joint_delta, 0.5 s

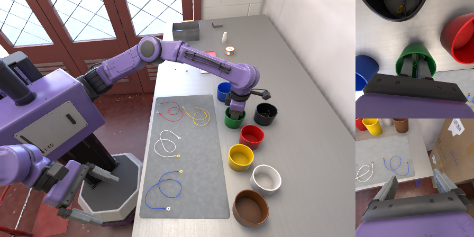R joints 156 27 49 119 90 41 37, 507 -20 147, 64 33 -70, 57 -81 14, 94. L joints 127 37 18 50 -9 -96 -142, 595 502 26, -1 0 -100, 36 -93 0, 17. Torso joints 597. Camera 770 28 611, -47 44 -77, 75 65 -10

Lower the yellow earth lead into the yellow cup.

R500500500501500500500500 L559476494463564381586500
